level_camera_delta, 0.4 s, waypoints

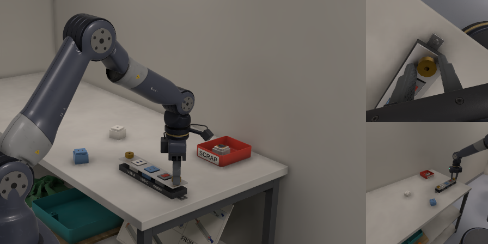R 1 717 1543, 0 100 0, 2 0 -100, 34. Base. Camera 772, 1 34 94, 100 -3 0

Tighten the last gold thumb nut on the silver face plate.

R501500500500398500500 B500500500
